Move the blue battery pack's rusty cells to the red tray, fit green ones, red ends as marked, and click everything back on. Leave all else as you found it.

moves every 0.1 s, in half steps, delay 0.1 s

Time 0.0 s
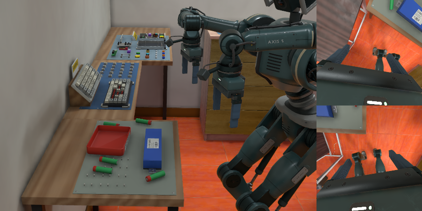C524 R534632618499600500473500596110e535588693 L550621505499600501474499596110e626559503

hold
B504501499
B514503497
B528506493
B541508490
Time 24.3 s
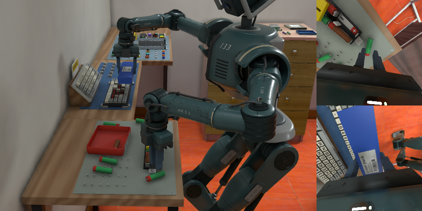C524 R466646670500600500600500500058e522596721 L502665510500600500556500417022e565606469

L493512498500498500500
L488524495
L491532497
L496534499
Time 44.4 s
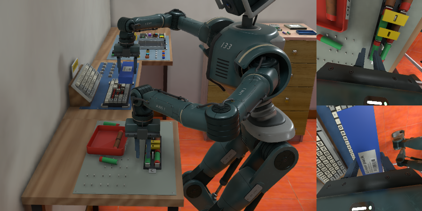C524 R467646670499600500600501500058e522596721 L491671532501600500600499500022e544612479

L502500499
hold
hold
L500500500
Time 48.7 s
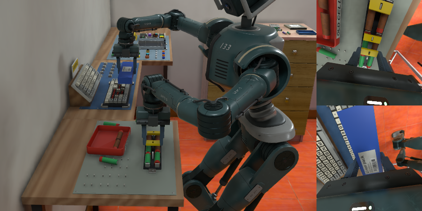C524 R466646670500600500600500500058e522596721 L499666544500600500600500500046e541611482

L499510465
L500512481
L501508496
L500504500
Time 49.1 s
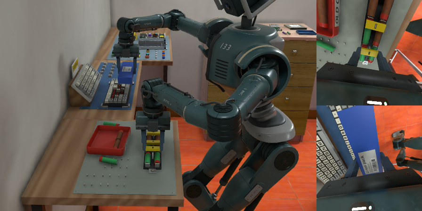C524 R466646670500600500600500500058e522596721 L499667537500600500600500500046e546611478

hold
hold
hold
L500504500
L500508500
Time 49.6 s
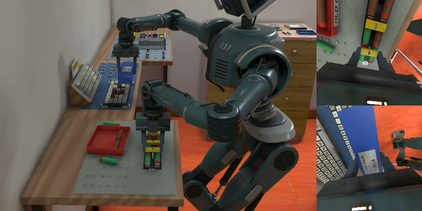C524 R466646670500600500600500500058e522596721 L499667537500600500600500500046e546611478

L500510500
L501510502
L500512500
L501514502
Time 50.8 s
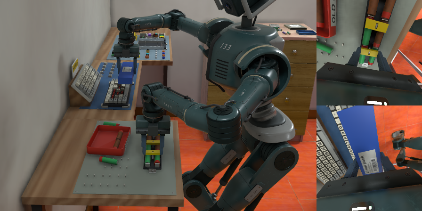C524 R466646670500600500600500500058e522596721 L499670537500600500600500501046e546613478

hold
hold
L499498504
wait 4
L500500500
hold
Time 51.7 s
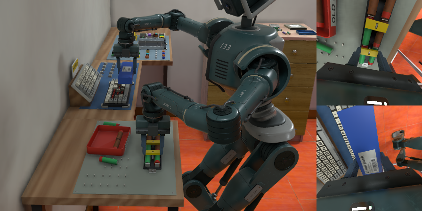C524 R466646670500600500600500500058e522596721 L499670537500600500600500500046e546612478

hold
hold
L500500500500500500513
hold
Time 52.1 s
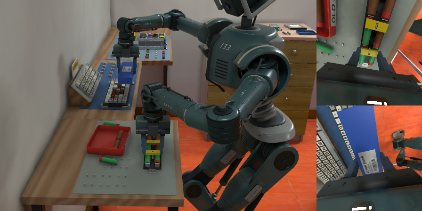C524 R466646670500600500600500500058e522596721 L499670537500600500600500500052e546612478

hold
hold
L500494500
L501480502
L500468508
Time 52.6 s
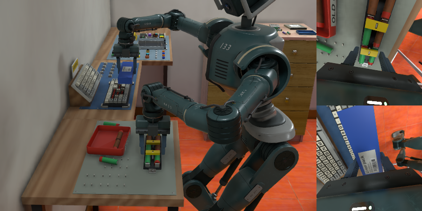C524 R466646670500600500600500500058e522596721 L499669537500600500600500500059e546612478

L500466519
L499474538
L498486561
L499500571
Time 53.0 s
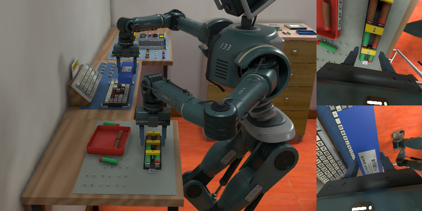C524 R466646670500600500600500500058e522596721 L499663543500600500600500500059e540611482

L498516559
L500528540
L502532518500500500500
L501528504
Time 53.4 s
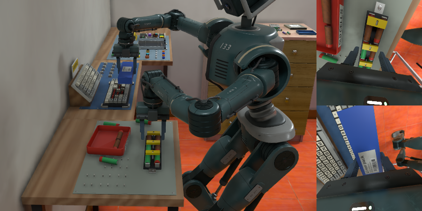C524 R466646670500600500600500500058e522596721 L499667554500600500600500500059e534614488

L499520498
L500512500
hold
L500502500
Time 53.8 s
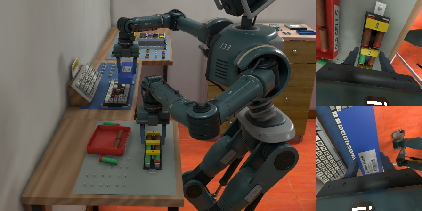C524 R466646670500600500600500500058e522596721 L499671554500600500600500500059e534615488

hold
hold
L500500500500500500460
L500500500500500500460
L500500500500500500460
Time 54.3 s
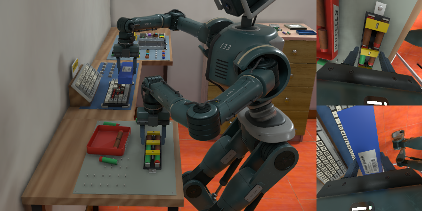C524 R466646670500600500600500500058e522596721 L499671554500600500600500500057e534615488

L498500501500500500460
L498500501500500500490
L498500501500500500490
L498496501501500502490
L498486501
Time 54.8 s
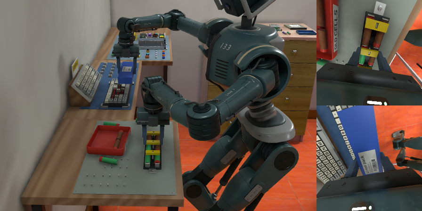C524 R466646670500600500600500500058e522596721 L499671554500600500600500500046e534615488

L500476500
L500460500
L500456508
L502488527e479490519
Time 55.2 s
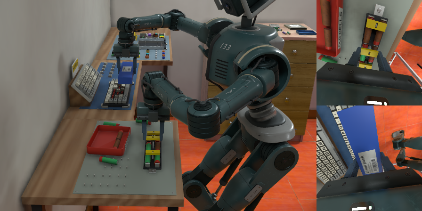C524 R466645670500600500600500500058e522596721 L499665555499600500600501500046e534613488

L499506542
L499514544
L503520535
L501524516
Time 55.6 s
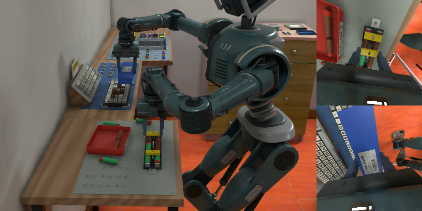C524 R466646670500600500600500500058e522596721 L499667563500600500600500500046e528614494

L499522504
L500516500
L500510500
hold
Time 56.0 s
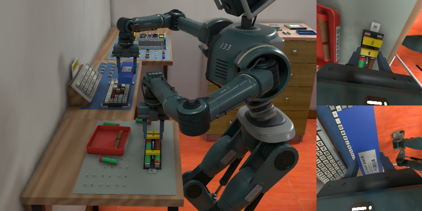C524 R466646670500600500600500500058e522596721 L499670564500600500600500500046e528616495

hold
L500500500500500500510
L500500500500500500509
hold
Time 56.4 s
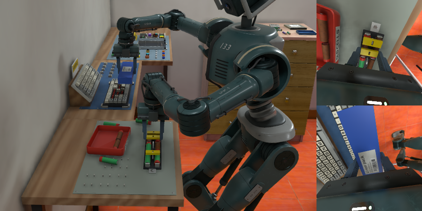C524 R466646670500600500600500500058e522596721 L499671564500600500600500500056e528616495

hold
hold
L500486500
L500470500
L500472500
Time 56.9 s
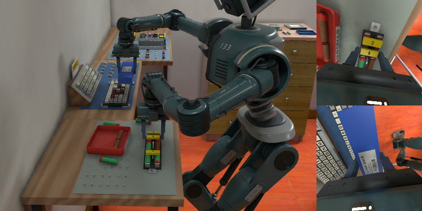C524 R466646670500600500600500500058e522596721 L499669564500600500600500500055e528615495

hold
hold
hold
L504498486500500500466
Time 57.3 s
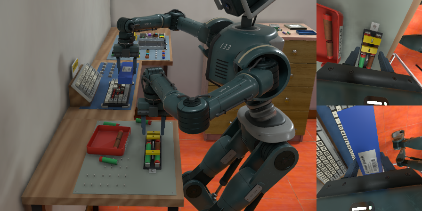C524 R466646670500600500600500500058e522596721 L499666564500600500600500500055e528614495

L509494470
L514488452
L516486445
L514496450
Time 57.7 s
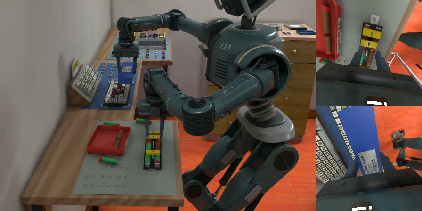C524 R466646670500600500600500500058e522596721 L501664557500600500600500500029e534613487

L511508461
L506518479
L502524493
L500526500
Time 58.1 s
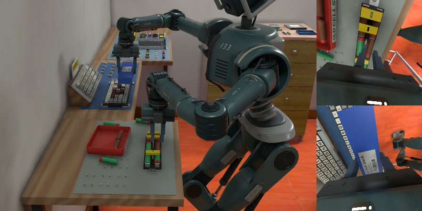C524 R466646670500600500600500500058e522596721 L503666550500600500600500500021e539614484

L500526500
L500524500
L500524500
L500518500
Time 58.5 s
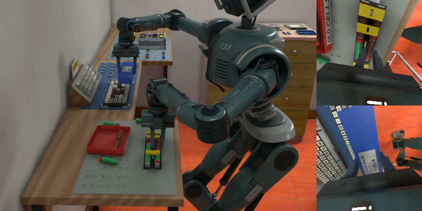C524 R466646670500600500600500500058e522596721 L503672550500600500600500500021e539616484

L500512500
hold
hold
hold
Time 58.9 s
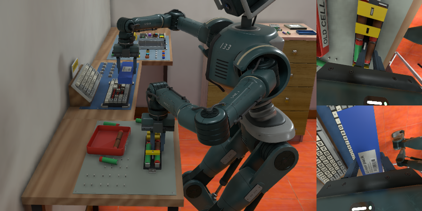C524 R466646670500600500600500500058e522596721 L503674550500600500600500500021e539617484

L500500500500500500479
hold
hold
hold
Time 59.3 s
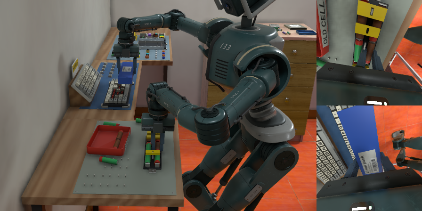C524 R466646670500600500600500500058e522596721 L503674550500600500600500500016e539617484

L500494500e496490501
L500482500
L500464500
L500448500
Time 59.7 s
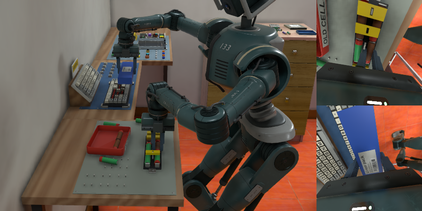C524 R466646670500600500600500500058e522596721 L503673550500600500600500500016e539615484

L486440502
L460452506499502498500
L433474508499504498500
L413488510500506500500
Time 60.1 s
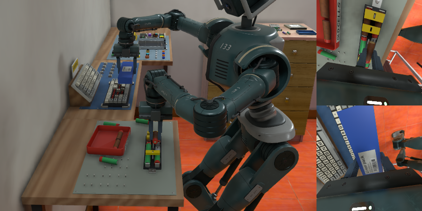C524 R466646670500600500600500500058e522596721 L498662551500600500600500499016e534610487

L402494510500506500500
L399498511500506500500
L399504511499506503500e453494557
L399510513499506503500e453492563
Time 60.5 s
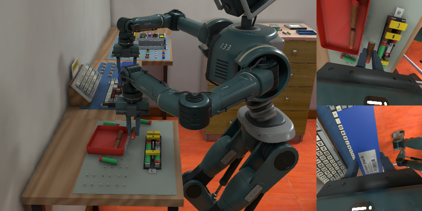C524 R466646670500600500600500500058e522596721 L477661553501600500600499495016e524610498

L409518510
L431526507501504502500
L458534505
L482540502
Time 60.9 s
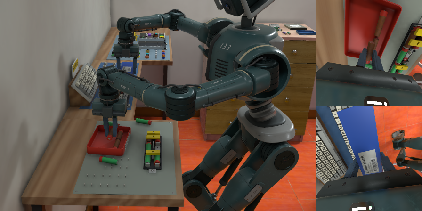C524 R466646670500600500600500500058e522596721 L460665555501600500600499492016e518611508

L496540499
L499534498
L500526500
L500516500
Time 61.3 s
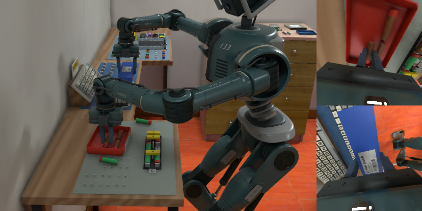C524 R466646670500600500600500500058e522596721 L458673555500600500600500492016e518614509

L500508500
hold
hold
hold
L500500500500500500510
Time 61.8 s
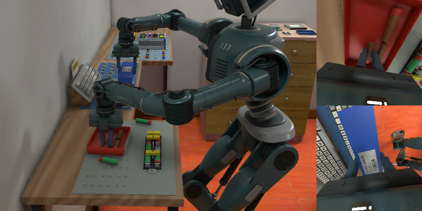C524 R466646670500600500600500500058e522596721 L459674555500600500600500492016e518615509

L500500500500500500506
hold
hold
L501484502
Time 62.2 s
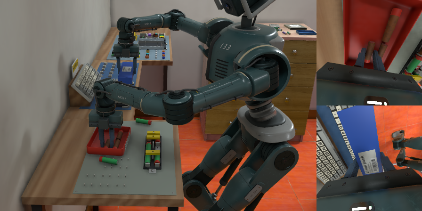C524 R466646670500600500600500500058e522596721 L459674555500600500600500492022e518615509

L501456502
L500442515500486500500
L499452538500458500500e486472521
L498472566500434500500
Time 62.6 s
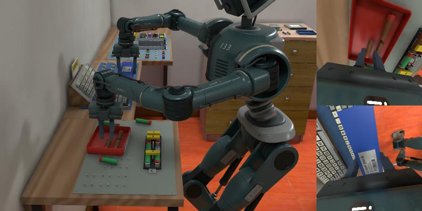C524 R466646670500600500600500500058e522596721 L459665558500600500600500505022e516610511

L495486585499418503500
L497496597499410503500
L498502601501408502500
L497508597501410502500
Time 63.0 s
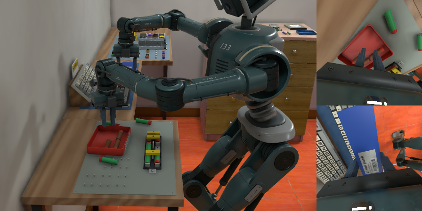C524 R466646670500600500600500500058e522596721 L458663578500600500577500563022e511610526

L496510589501418502500
L496508575501432502500e492498568
L497506558501446502500
L499504536501464502500
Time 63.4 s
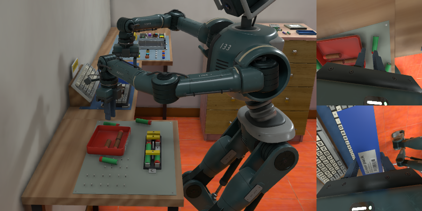C524 R466646670500600500600500500058e522596721 L457665595500600500536500593022e509611541

L501502516
hold
hold
L500512500500500500507
L503524501500498500500
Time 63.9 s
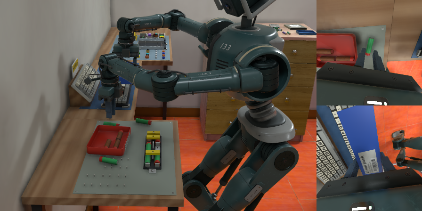C524 R466646670500600500600500500058e522596721 L457665597500600500529500596022e509611543

L503532501
L503534501
L500530500
L500524500
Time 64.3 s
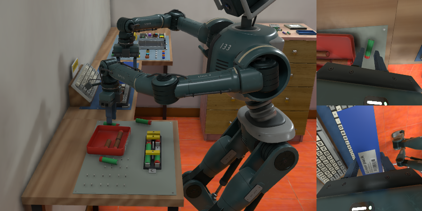C524 R466646670500600500600500500058e522596721 L458672597500600500529500596029e510615543

L500516500
L500510500
hold
hold
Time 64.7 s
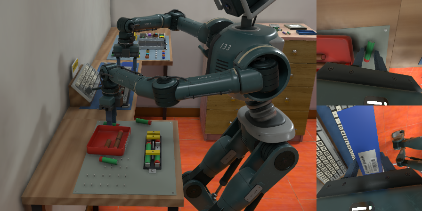C524 R466646670500600500600500500058e522596721 L458675597500600500529500596029e510616543

L500500500
hold
L500500500500500500471
hold
hold
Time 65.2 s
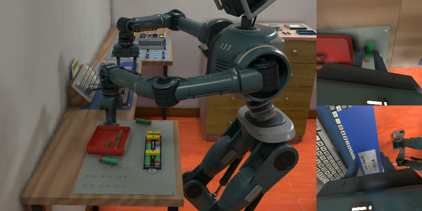C524 R466646670500600500600500500058e522596721 L458675597500600500529500596019e510616543

hold
L500498500
L500486500
L500472500
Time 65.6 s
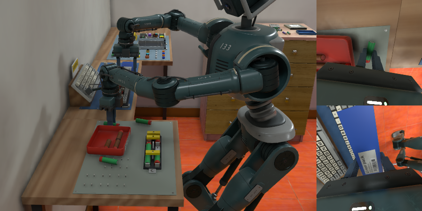C524 R466646670500600500600500500058e522596721 L458675597500600500529500596016e510616543

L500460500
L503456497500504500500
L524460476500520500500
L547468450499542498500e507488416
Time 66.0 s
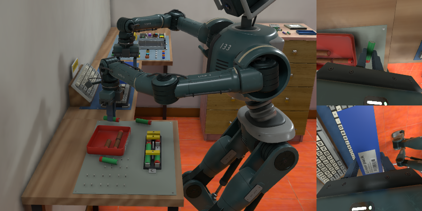C524 R466646670500600500600500500058e522596721 L458667596500600500531500595016e509613539

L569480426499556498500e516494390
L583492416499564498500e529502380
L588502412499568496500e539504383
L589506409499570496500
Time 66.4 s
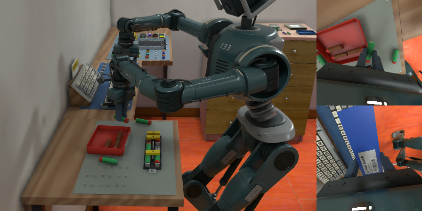C524 R466646670500600500600500500058e522596721 L473663581499600500567501574017e515612514

L589508409499570496500
L588508412499570496500
L583510417499566496500
L575510424499558496500
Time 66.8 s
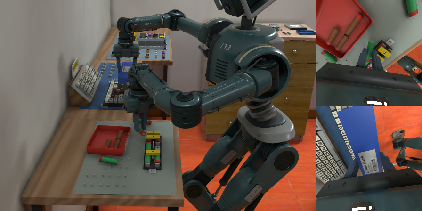C524 R466646670500600500600500500058e522596721 L492664562499600500595501531016e528613493

L559510440499546498500
L541508458501534497500
L523504478499518498500
hold
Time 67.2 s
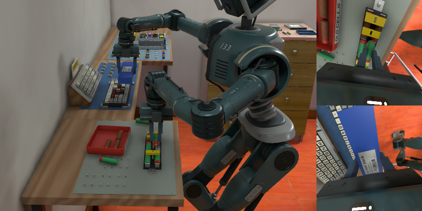C524 R466646670500600500600500500058e522596721 L503666551500600500600500501016e538613484

hold
L500500500
L500502500
L500510500
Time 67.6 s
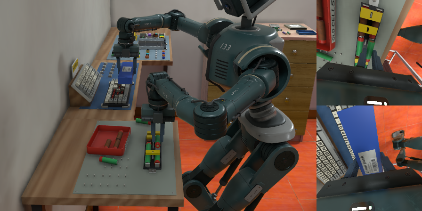C524 R466646670500600500600500500058e522596721 L503666550500600499600500500016e538613484

L500522500
L500526500
L500526500
L501528502
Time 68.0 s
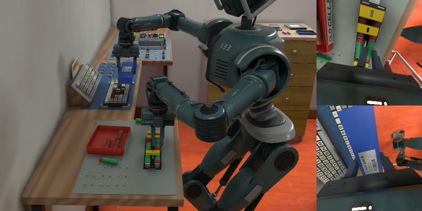C524 R466646670500600500600500500058e522596721 L503670550500600499600500501016e538615484

L501530502
L501538502
L501544502
L501546502
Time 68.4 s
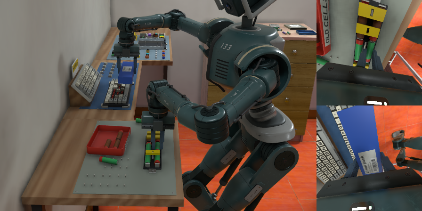C524 R467645670499600500600501500058e522596721 L503673550499600499600501501016e539616484

L501542502
L501528502e500502500
L501512502e501498497
L501510502
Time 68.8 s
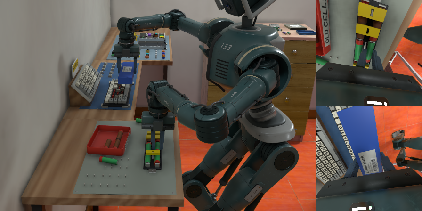C524 R466646670500600500600500500058e522596721 L503673550500600499600501501016e538615484

L501508502
hold
hold
L500500500500500500500
hold
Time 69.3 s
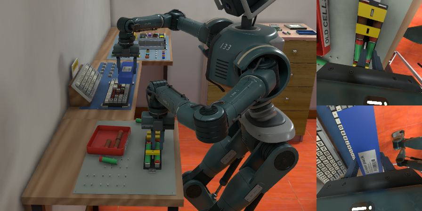C524 R466646670500600500600500500058e522596721 L503673550500600499600500501016e538615484

hold
hold
L500500500500500500510
L500500500500500500505
hold
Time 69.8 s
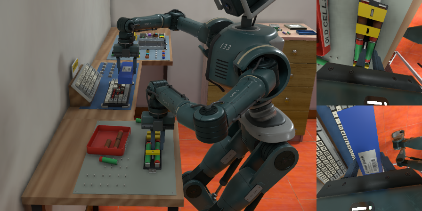C524 R466646670500600500600500500058e522596721 L503673550500600499600500501021e538615484

hold
hold
L500490500502500499500
L501480502
L504476501
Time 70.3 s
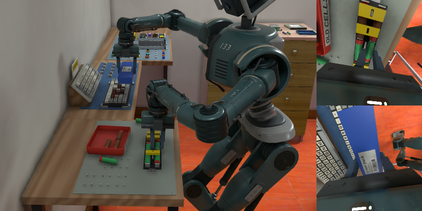C524 R466646670500600500600500500058e522596721 L503671550500600499600500501021e538615484

L506482500
L514490498
L522498497
L518510498
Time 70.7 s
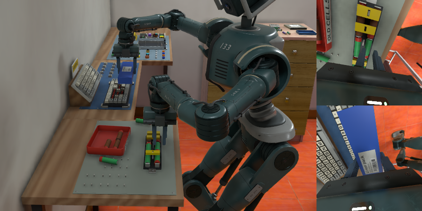C524 R466646670500600500600500500058e522596721 L506668550500600499600500501021e540613483

L508524500
L502534499
L500538500
L502542499
